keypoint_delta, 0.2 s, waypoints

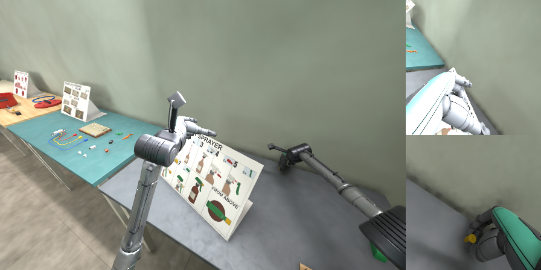R 422 563 522, 0 100 0, 48 0 87, 12, tips 15 32 124, 23 58 125, 7 60 125, -10 40 63, -21 39 56. L -2 241 403, 75 39 54, 58 0 -81, 63, tips 14 6 125, 15 -100 126, 6 -43 74, -10 -40 66, -21 -39 60. Base. Camera 1444, 0 56 83, 100 0 0

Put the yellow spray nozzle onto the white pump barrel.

R500500500506500511494500489t501507498i499497499m499496498r500500497l500501498 L500500500t500499501i500500500m500500500l500500500 B500500500
